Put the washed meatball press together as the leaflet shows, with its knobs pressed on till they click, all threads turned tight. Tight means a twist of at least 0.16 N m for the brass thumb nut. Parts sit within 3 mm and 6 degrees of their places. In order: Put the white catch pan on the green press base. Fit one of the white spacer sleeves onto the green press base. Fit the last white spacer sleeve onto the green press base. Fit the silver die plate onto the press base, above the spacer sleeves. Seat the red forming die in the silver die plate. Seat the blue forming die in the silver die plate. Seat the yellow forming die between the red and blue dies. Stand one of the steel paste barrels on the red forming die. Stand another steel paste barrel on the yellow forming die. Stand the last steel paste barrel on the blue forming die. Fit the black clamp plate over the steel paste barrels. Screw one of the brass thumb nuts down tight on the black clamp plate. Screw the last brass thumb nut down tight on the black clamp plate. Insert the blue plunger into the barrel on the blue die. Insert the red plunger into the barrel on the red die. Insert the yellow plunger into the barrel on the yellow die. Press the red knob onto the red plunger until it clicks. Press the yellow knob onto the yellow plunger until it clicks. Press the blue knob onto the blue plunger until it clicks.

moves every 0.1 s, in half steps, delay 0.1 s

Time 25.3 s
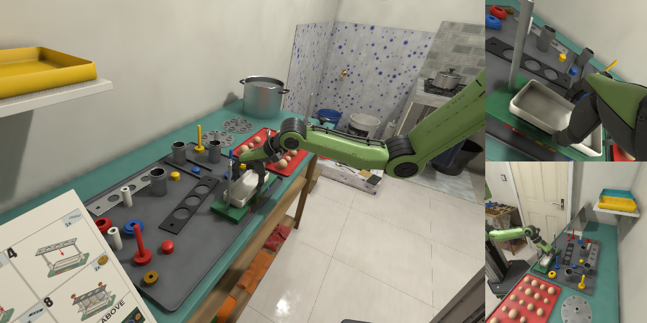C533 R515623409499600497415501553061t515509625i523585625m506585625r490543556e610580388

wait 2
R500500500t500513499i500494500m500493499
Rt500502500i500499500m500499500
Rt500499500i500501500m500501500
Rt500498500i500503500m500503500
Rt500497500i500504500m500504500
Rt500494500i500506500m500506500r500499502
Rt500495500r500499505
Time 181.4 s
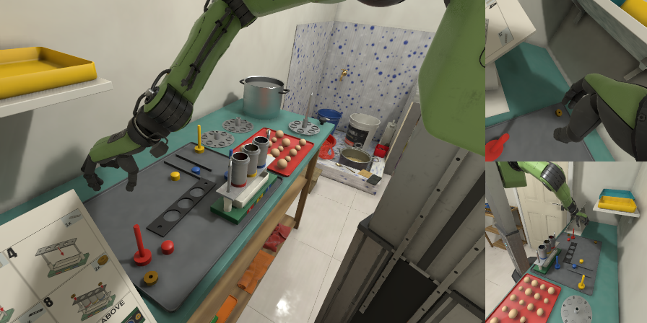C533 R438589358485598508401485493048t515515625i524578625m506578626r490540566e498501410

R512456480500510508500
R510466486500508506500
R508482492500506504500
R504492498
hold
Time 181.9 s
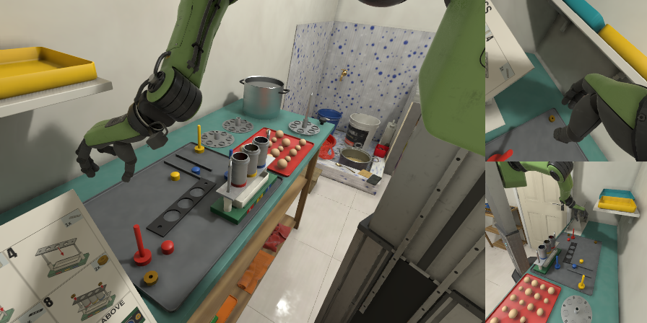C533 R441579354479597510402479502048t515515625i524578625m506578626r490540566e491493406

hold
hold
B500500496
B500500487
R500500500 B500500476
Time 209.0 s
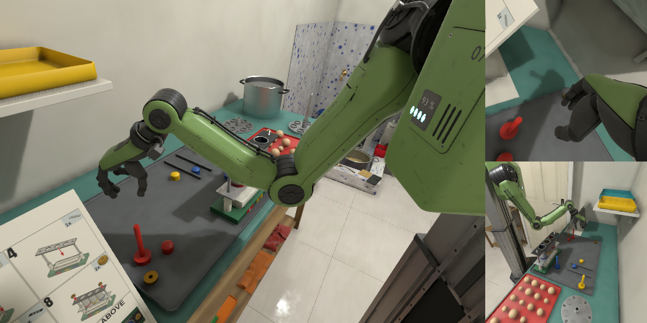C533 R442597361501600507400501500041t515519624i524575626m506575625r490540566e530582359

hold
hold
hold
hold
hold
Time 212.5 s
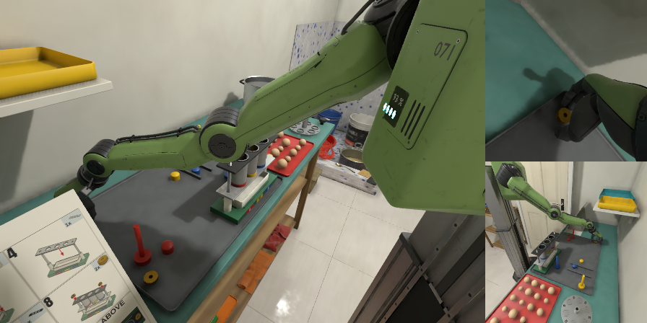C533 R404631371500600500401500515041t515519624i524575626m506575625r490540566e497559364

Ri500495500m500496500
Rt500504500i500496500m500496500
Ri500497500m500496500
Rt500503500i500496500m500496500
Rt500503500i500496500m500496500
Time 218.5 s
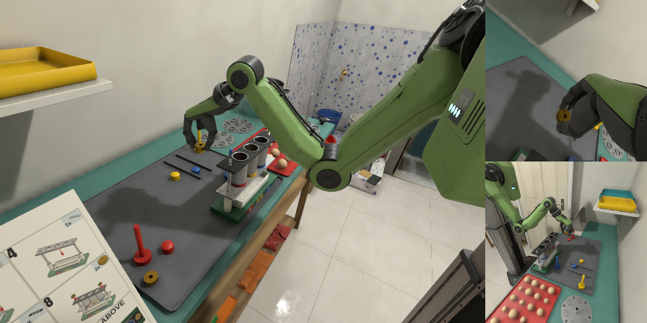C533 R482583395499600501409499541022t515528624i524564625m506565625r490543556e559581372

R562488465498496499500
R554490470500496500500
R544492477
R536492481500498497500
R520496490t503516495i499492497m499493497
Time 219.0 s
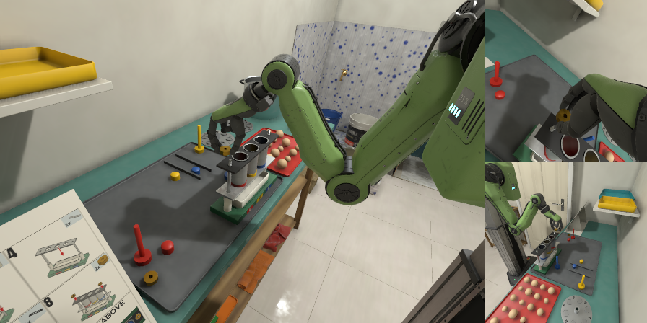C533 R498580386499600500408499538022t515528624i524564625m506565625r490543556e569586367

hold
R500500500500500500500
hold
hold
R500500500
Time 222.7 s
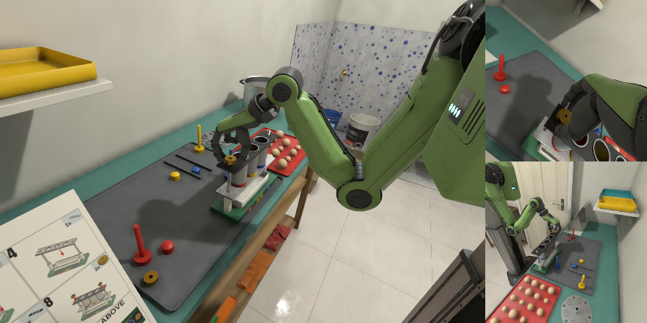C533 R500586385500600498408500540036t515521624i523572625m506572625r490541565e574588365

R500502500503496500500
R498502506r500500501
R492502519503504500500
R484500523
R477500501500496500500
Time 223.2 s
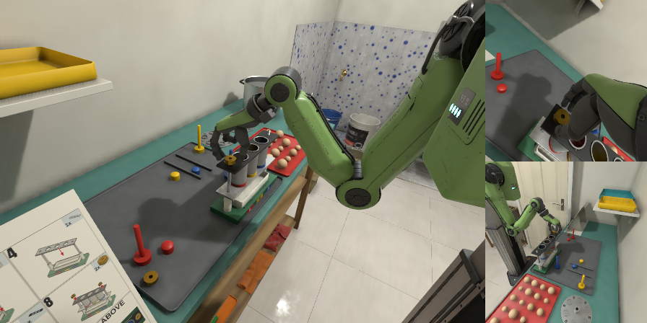C533 R499587387500600500409500540037t515520625i523572625m506572625r490540566e574587366

R474500474500484500500
R469500458499478502500t501506499
R479500458499480502500t504510499
R517500466500488500500t504512499
R554502482500498500500t501505500
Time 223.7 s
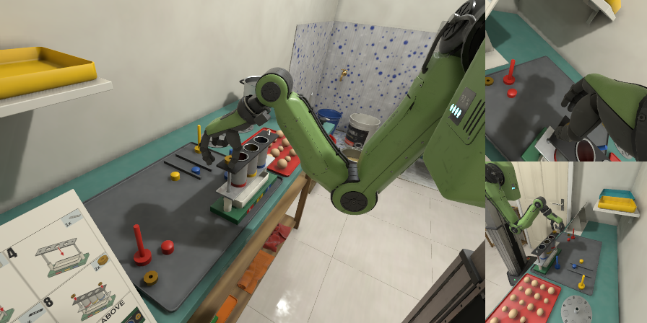C533 R494587381500600500404500528036t515521624i523572625m506572625r490540566e569587361

R555500512500514500500t500499500
R538498540500526500500
R526502553500530500500m500496499
R515504550500526500500m499491498
R485502531500510497500i499494500
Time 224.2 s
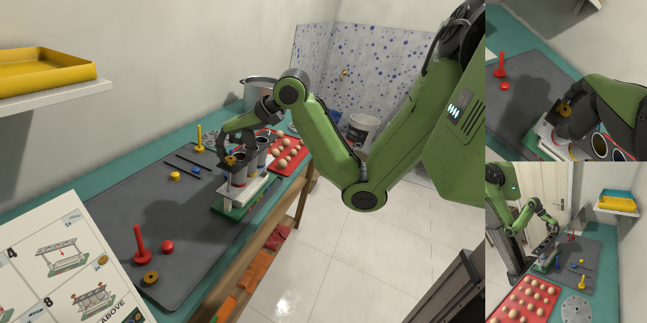C533 R504587386499600500410499543039t515522624i525578626m506574626r490540566e578588365

R454500506500494500500i499494500m500499500
R448498480500482500500i500498500m500501500
R461500465500478500500i500500499
R467500460500476500500t504504500i500501500
R481500462502480501500t505509500
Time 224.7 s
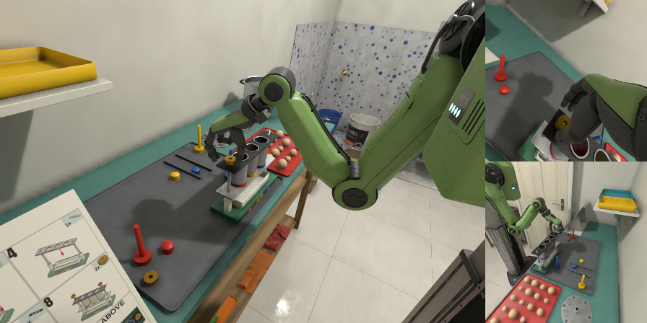C533 R496587384500600500406501534043t512514624i524571625m506572625r490540566e571587364

R518500468500488500500t504511500
R554500482500500500500t501505500
R555500512499514502500t500501500
R538500540499526502500t499498500
R526502553498530499500
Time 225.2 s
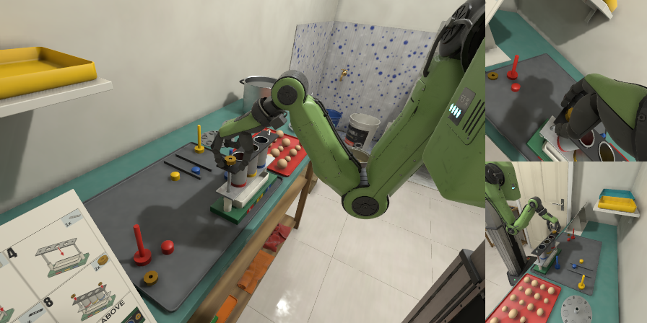C533 R502587381499600500406499533038t516523624i524572626m507579626r490540566e576589360

R515502550500526497500m499491499
R484502533501510498500i498494499
R454500506500494500500i499493499m500499500
R448500480500482500500i500498500
R460500464500478500500i501500500
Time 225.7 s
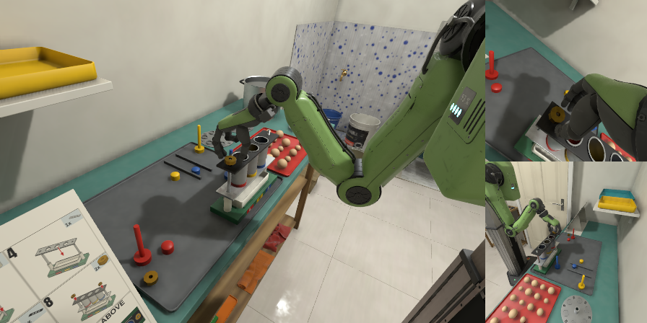C533 R499587388500600500409500542036t514520624i523571625m506571625r490540566e575587368

R469500461500476500500i500501500
R481500462500480500500t506509500
R519500470t504511499
R554500482500500500500t501506499
R555500512500514503500t499500500
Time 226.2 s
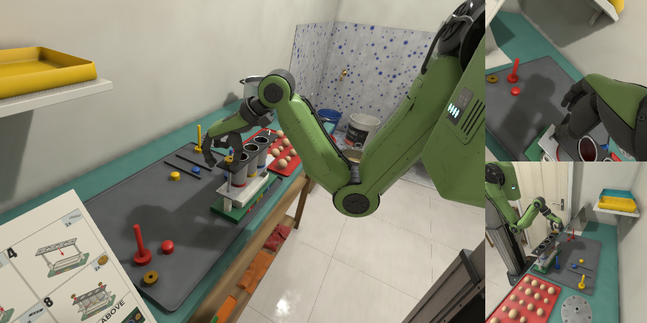C533 R497587380501600500404501527034t516523624i524572625m506572625r490540566e570587359

R536498538499524502500
R526502553498530499500
R515502550500526497500m499491498
R484502533501510498500
R455500507500494500500i499494500m500499500
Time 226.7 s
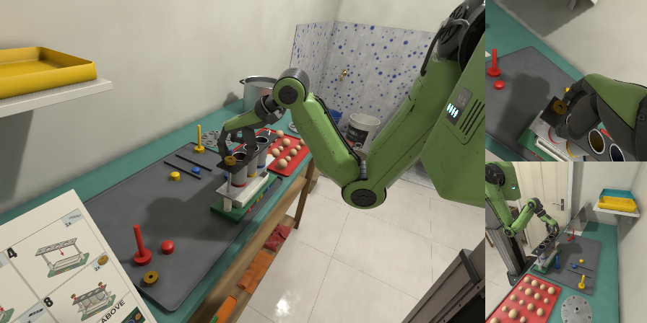C533 R504587389500600500411500545037t515522624i524574625m506572625r490540566e579588367

R450500481500482500500i500498500m500501500
R461500465500478500500i501500500
R469500458500476500500i500501500
R481500462499480502500t507509499
R518500468t505511499
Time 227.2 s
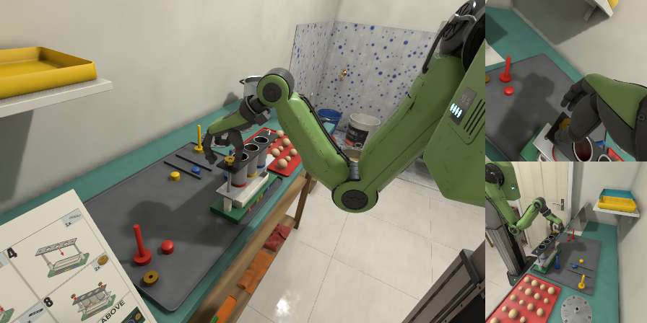C533 R495587382500600500405500530042t513515625i524572625m506572625r490540566e570587362

R552502483500500500500t502505499
R555500512500514500500t499500500
R538498540500524500500
R526500553500530500500
R515502550500526500500m499491499
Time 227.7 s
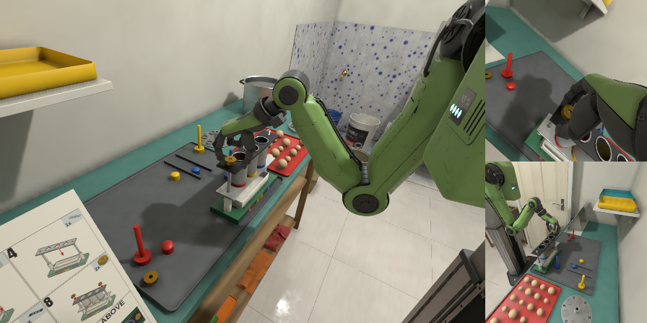C533 R503587384499600500407499538040t515522624i525576626m507579626r490540566e577589362

R485500531500510500500i499494499m500494499
R454500506500494500500i499494499m500499500
R448500480501482498500i500499500
R461502465501478498500
R470500459500478500500m500501500
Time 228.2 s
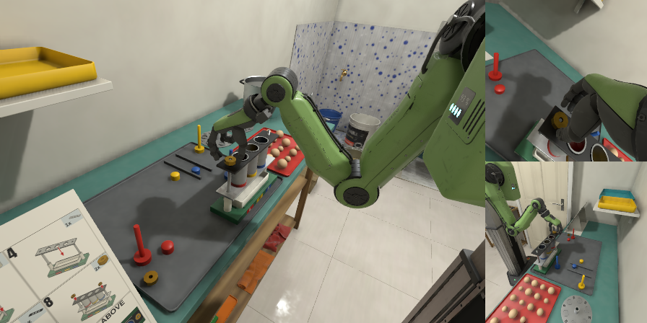C533 R497587387500600500407500538042t510515624i524572625m506572625r490540566e573587366

R481500462499480502500t506509500
R518500468t505511500
R552502483500500500500t502505500
R553500511500514500500t499500500
R538498540500524500500
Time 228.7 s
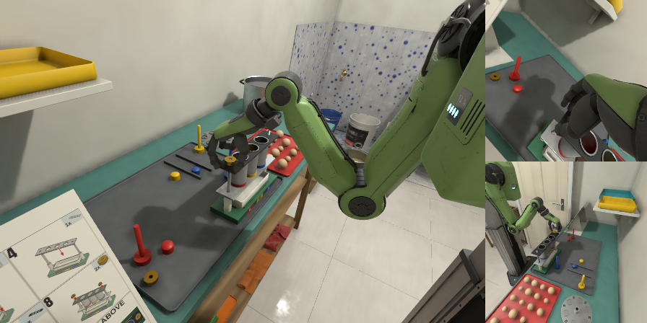C533 R500587379500600500404500529034t516524624i524572626m506572625r490540566e574588359

R526498553500530500500t499498500
R517500544500524500500m499491498
R493502513500502500500i498494499m499494499
R472502485501486498500i498493499m500499500
R471500479i499495499
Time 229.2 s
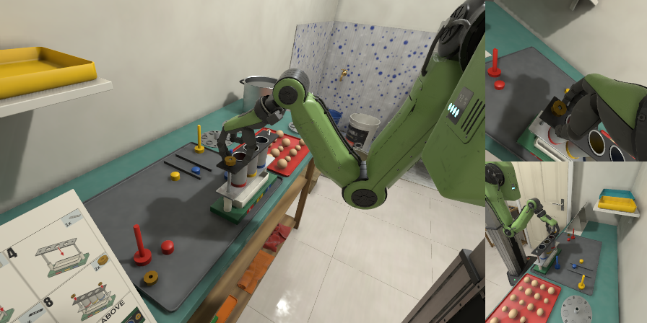C533 R503587387499600500409499541036t515522624i523574626m506571625r490540566e579588367

R484500491500494500500
Ri501501500m500501500
R503500502
hold
hold
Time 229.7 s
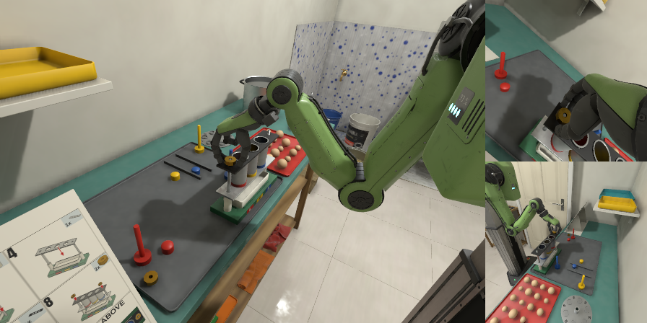C533 R500587386500600500407500537036t515521624i524572625m506572625r490540566e575588364

R491500509500504500500
R487500525500510500500
R481500516500504500500
R476500485500490500500
R470500463500478500500t499505499
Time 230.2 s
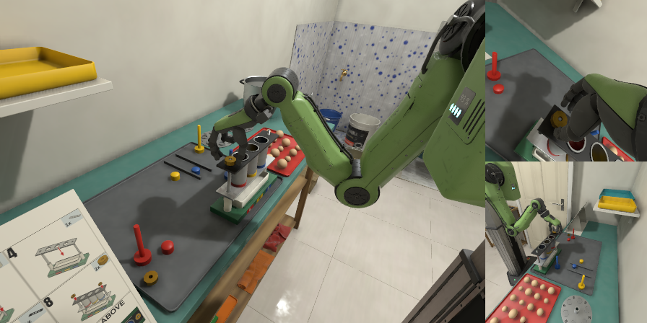C533 R498587388500600500408500540042t514516625i524572625m506572625r490540566e574587367

R467500457500476500500t502508499
R496500460500484500500t503511499
R541500470t502511499
R560500499500508500500t501502500
R546498528500520500500t500498500
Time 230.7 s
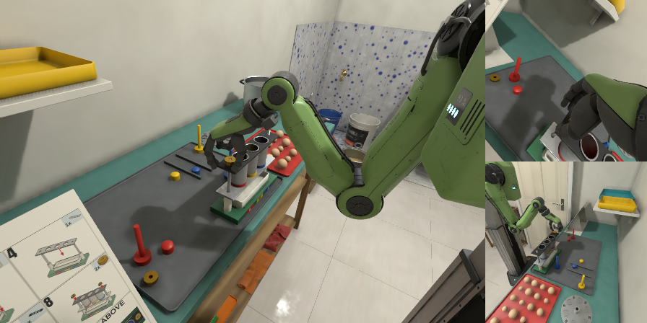C533 R500588380500600500404500529033t515524624i524572625m506572625r490540566e575588359

R528498547500528500500
R523500554498530499500m499492498
R501500543m499491499
R466502520500502500500i498494500m500498500
R449502493500486500500
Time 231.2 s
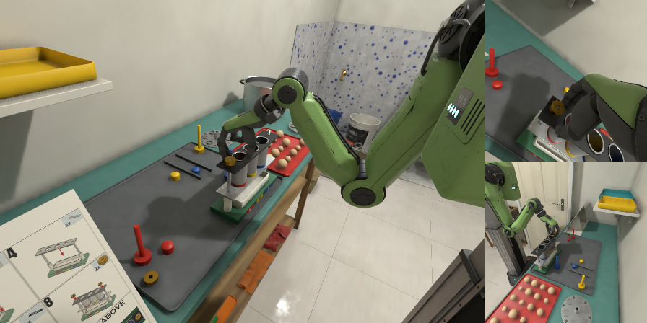C533 R503587389500600500411500545036t515521624i524573625m506571625r490540566e579588368

R455502470501480498500
R466500461500476500500t501501501m500501500
R470500459499478502500t506507501i500501500
R498500464500484503500t506511500
R540502472t503510499
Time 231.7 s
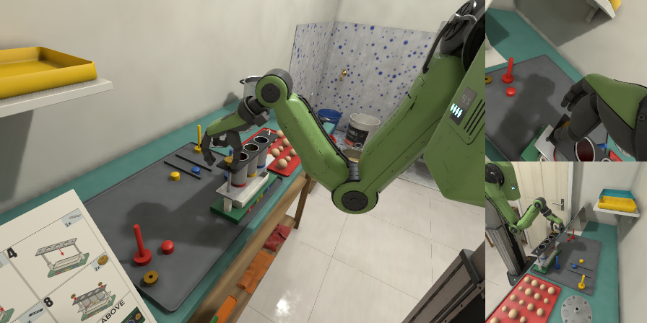C533 R494587381500600500404500529039t515518625i524572626m506572625r490540566e570587361

R558500498500506500500t500502500
R547498527498520499500t499499500
R529498548498528499500
R525500555498530499500t499498500
R501500543t499499500i499496499m499491498
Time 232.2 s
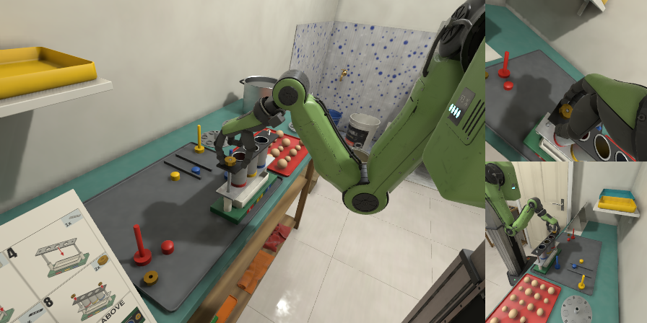C533 R503587385500600500408500540040t516522625i525578626m507576626r490540566e577589364

R466502520500502500500i499493499m500497499
R449502493500486500500m500499500
R455502470501480498500i500499500m500501501
R466500461500476500500i500501500
R470498459499478502500t506507500m500501500
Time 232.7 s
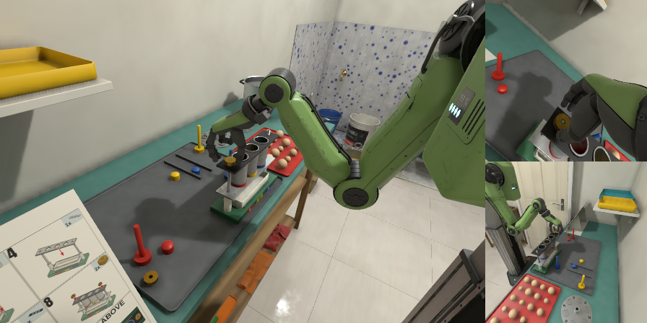C533 R496588385501600500407501536043t510514625i524571625m506572625r490540566e572587365

R497498466500484503500t506510499
R537500472t503509499
R556502498500508500500t500502500
R543500529500520500500t499499500
R528498550500528500500
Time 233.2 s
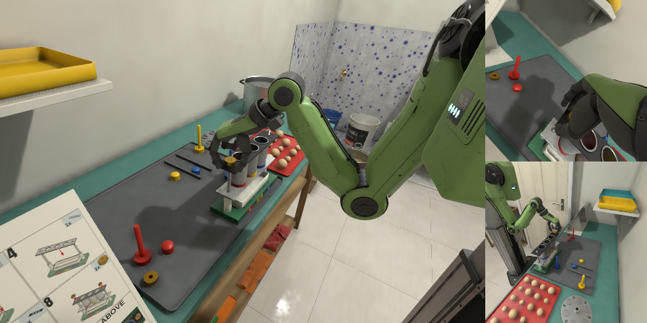C533 R501587380500600500405500531036t516523624i524572625m507575626r490540566e575588359

R523498554498530499500m499494499
R501500540i499497500m499493499
R467502518500502500500m500498499
R451502492500486500500
R457500471501480498500m500501500
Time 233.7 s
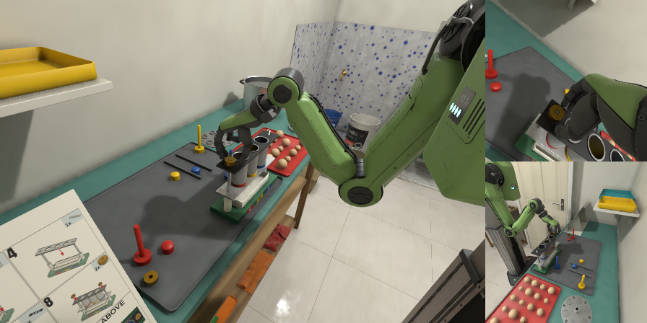C533 R500587389500600500410500543035t515522624i524572625m506571625r490540566e576588368

R467500460500476500500
R470500459499476502500t505507500
R497500463500484503500t505510500
R537500472500494500500t503509499
R556500498500508500500t500502500
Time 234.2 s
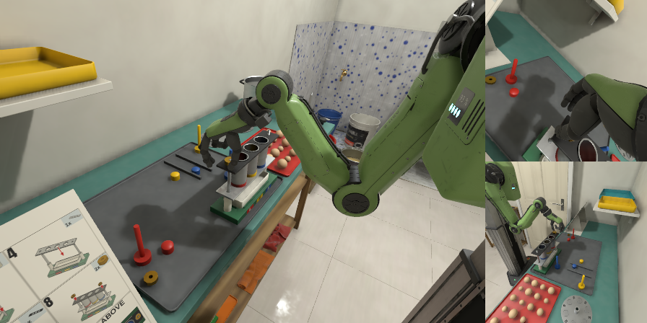C533 R495588380500600500404500527036t516522624i523572625m506572625r490540566e570587360

R545498530500520500500t499499500
R528498550500528500500
R525498555498530499500
R519500538502516497500m499493499
R508500513507496497500i499495499m500498500
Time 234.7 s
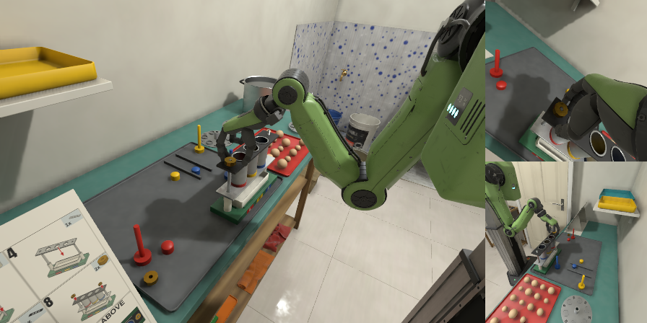C533 R504587388500600500410500544038t515522624i524576626m506573625r490540566e578588367

R493500493511478495500i500496499
R484502484513470495500m500501500
R481502482513470495500
R484502481512470497500i500495499
R487500483511474498500
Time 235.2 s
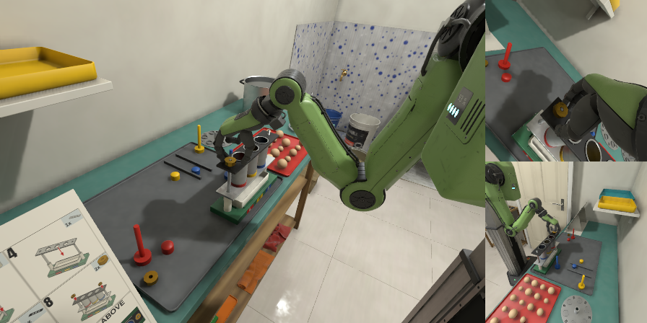C533 R502588387503599510403500526036t515522624i524574625m506572625r490540566e577588365

R489500487510478497500i500496500
R493500493507486497500
R495500497503494500500i500501500
Ri500502500
Ri500503500
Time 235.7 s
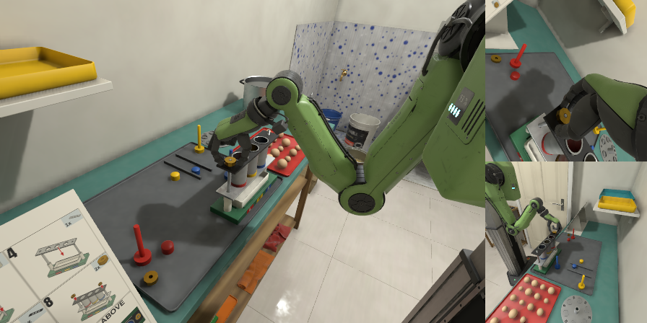C533 R500588385502599516401500512034t515522624i524570625m506572625r490540566e575588362

Rt500502500i500500501m500498500
Rt500505500i500496500m500495500
hold
Rt500505500i500494500m500495500
Rt500504500i500496500m500495500
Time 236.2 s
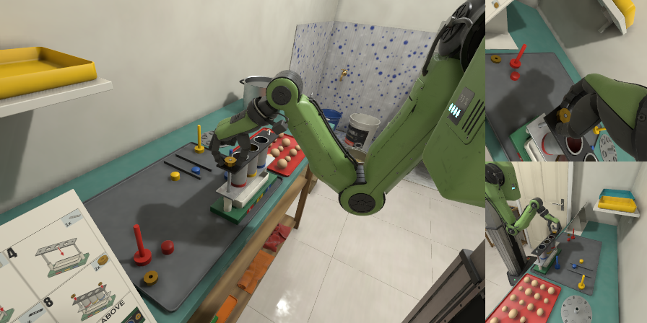C533 R500588385502599516401500512027t515526624i524568625m506568625r490540566e575588362

Rt500499500i500496500m500495500
Rt500503499i500498499m500499499
R502500501496506499500t501519494i499491497m500493496r500500498
R502500501489516502500t503533487i498485495m500487493r500500497
R502498501485524504500t505538483i497481493m499483492
R500498503485524504500r500500497
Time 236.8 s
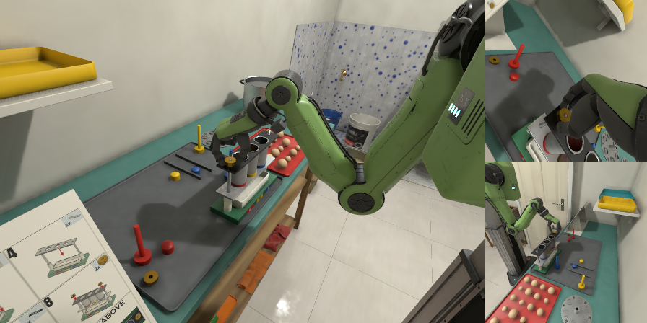C533 R500588385503599513402500517022t514528624i524565625m506565624r490540565e574588362

R500498503485524504500m499482492r500500497
R500498503487524505500t505535484
R500498503487524505500i497481493r500500497
R500498503485524507500
R500498503485524507500
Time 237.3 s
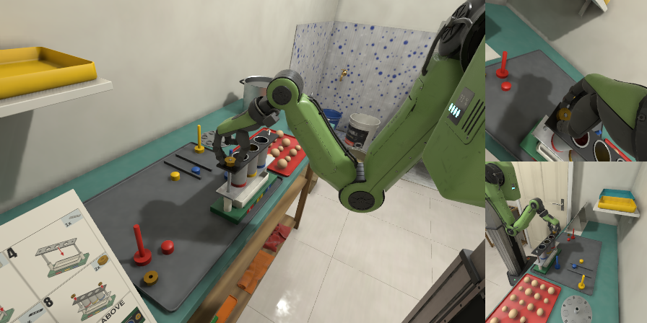C533 R500588385500600499408500538020t515529624i524565625m505564624r490540560e575588364

R502498501487524508500m500483493r500501497
R502498501487524508500
R502498501486524510500
R502498501490518507500r500501499
hold
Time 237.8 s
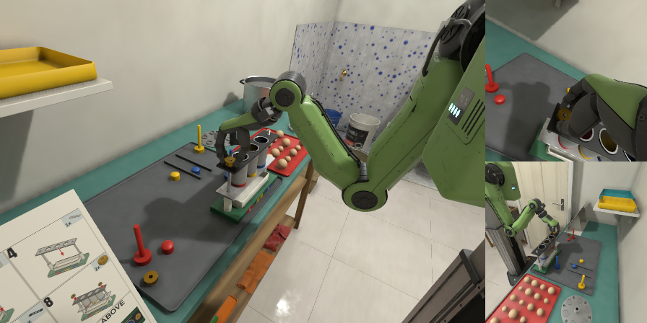C533 R500588385492599488418500557020t516529624i524565625m505564624r490541557e578589365

hold
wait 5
Rt501525491i498487496m501490496r500501500
Rt500506498i500497499m500497499r500501500
Rt500499500i500501500m500501500r500499500
Rt500498500i500502500m499502500r500499500
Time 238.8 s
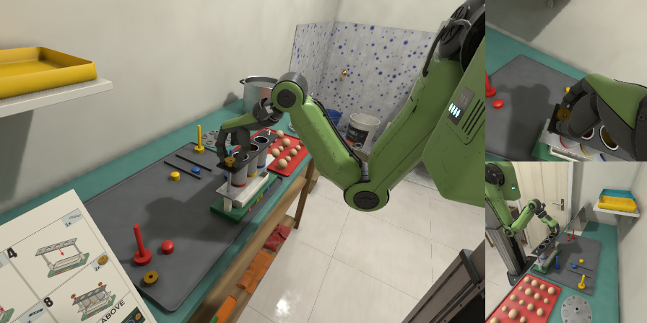C533 R500588385490599487420500560022t516528624i524565625m505564624r490543556e579589366

Rt500497500i500503500m500503500
Rt500495500i500505500m500505500r500500501
Rt499494500i500506500m501507501r500499505
Rt499496500i500503500m501505501
Rm501502501r500499506
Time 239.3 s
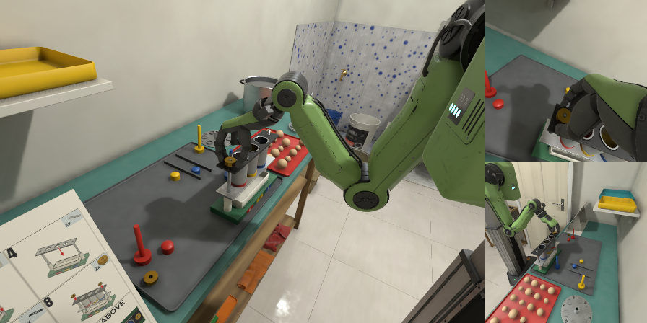C533 R500587385489599486420500560035t516522624i524572625m505571625r490541559e579589366

Rr500499505
hold
Rr500500503
R500500500501498498500
R498500499506490495500
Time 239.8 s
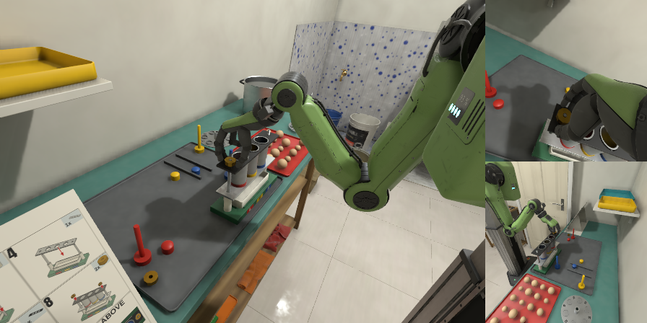C533 R500587385490599487420500560036t515521624i524572625m506572625r490540566e579589366

R497498498512480494500t500501500
R498498496515476493500
R498500496513476492500
R497500498513476492500
R495500504513480492500
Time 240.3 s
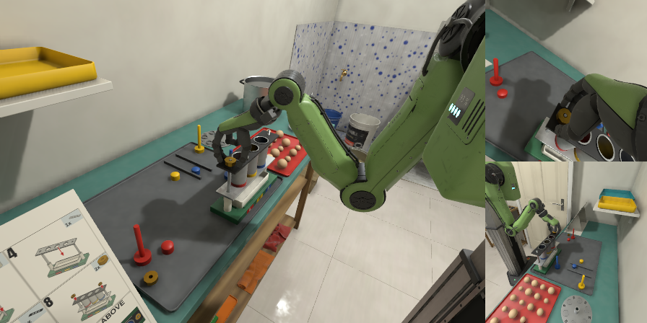C533 R500587385497600495411500545036t515521624i524572625m506572625r490540566e576588365

R490500517508494496500
R485500521503504500500
R480500500500496500500
R474500474500484500500t500503500
R468500459500478500500t501506500
